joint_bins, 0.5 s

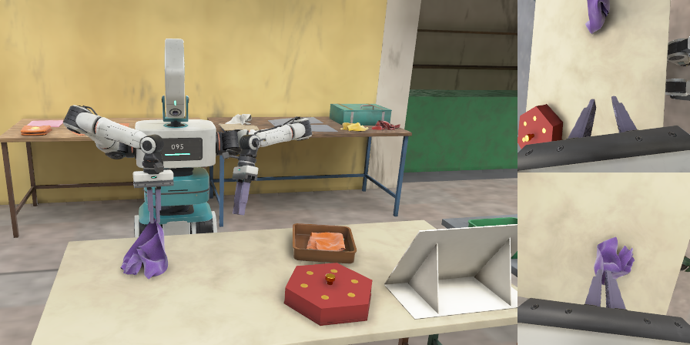R joints 125 23 -117 94 -64 75 56, 489 -102 960, 11 0 -99, 8 -100 1, 9. L joints 126 62 -115 127 94 -65 -16, 441 200 951, 36 -21 -91, -92 -20 -32, 38. Torso joints 286. Base. Camera 2008 -117 1606, -93 23 -30, 23 97 4

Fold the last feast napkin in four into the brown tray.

130 126 130 131 130 129 133 10 128 129 128 127 129 127 124 76 128 128 128 128
